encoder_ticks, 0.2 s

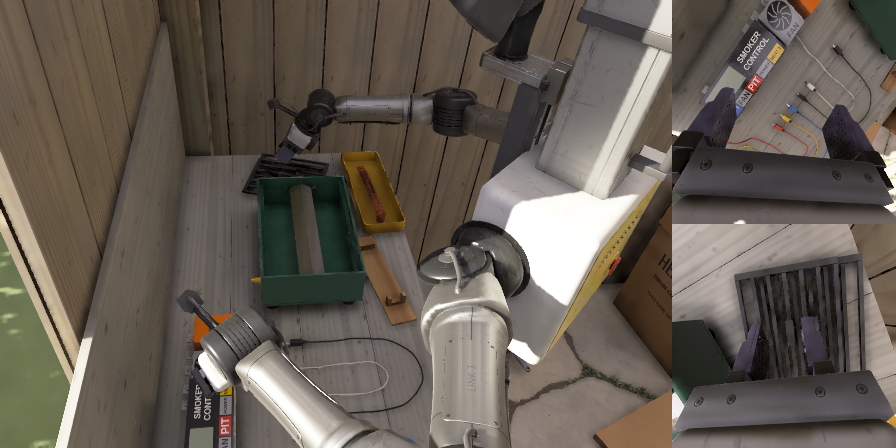R joints 75 19 -83 58 -107 53 7, 739 -95 108, 44 29 -85, 55 -84 0, 36. L joints 64 129 -74 137 -70 50 -6, 239 483 249, 40 -23 -89, -20 -97 16, 94. Torso joints 324. Base. Camera -161 768 965, 47 -58 -66, -74 -67 6
2903,2263,1107,2712,829,2651,2132,36,2776,3515,1206,3611,1246,2613,1985,94,324,0,0,2048

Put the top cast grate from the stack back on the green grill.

2900,2259,1105,2703,822,2646,2143,36,2776,3515,1206,3610,1246,2613,1985,94,324,0,0,2048
